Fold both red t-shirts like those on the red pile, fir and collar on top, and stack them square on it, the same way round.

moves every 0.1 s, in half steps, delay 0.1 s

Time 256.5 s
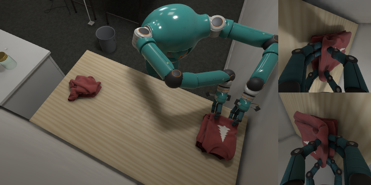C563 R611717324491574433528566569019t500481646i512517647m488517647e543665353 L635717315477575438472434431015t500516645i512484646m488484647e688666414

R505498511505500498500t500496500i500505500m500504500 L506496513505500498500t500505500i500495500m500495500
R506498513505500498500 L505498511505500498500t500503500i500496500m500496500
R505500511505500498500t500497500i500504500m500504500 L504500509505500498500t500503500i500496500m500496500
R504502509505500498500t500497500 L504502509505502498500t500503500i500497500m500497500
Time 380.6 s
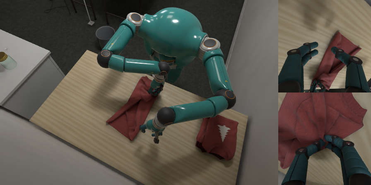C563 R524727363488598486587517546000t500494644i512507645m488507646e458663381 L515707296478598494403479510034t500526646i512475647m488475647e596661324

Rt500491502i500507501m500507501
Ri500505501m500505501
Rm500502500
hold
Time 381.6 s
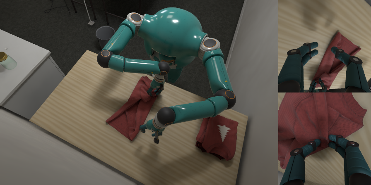C563 R524727363488598486587517546021t500480646i512519647m488518647e458663381 L515707296478598494403479510034t500526646i512475647m488475647e596661324

Rm500504500
hold
hold
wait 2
R500494500t500499500i500501500
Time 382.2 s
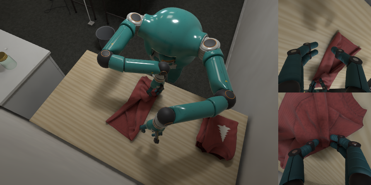C563 R524727363488598486587517546029t500476646i512523647m488523647e458663381 L515707296478598494403479510034t500526646i512475647m488475647e596661324

R500486500t500498500i500502500m500502500
R498474496
R496462491
R488452483502508499500
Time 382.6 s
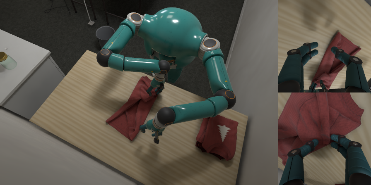C563 R524723363488598486587517547033t500475646i512524647m488524647e457662381 L515707296478598494403479510034t500526646i512475647m488475647e596661324

R477448477500518496500
R462448469499524494500
R452454460501526493500
R450472461501528493500e468484525
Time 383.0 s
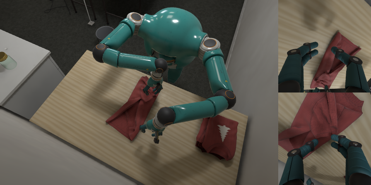C563 R518712357490599488593514534033t500474646i512524647m488525647e453656384 L515706296478597494403479510034t500526646i512475647m488475647e596661324

R451486463500530496500e470494520
R451494465498532496500e477498517
R450498466498534496500
R450498466498534496500
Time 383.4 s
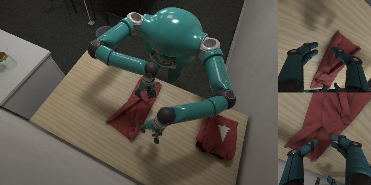C563 R507709349492599490599510511033t500474646i512524647m488525647e447655389 L515707296479598495403479510034t500526646i512475647m488475647e596661324

R450498466498534495500
R449498468498532495500
R448498466498532496500
R448500466498534496500
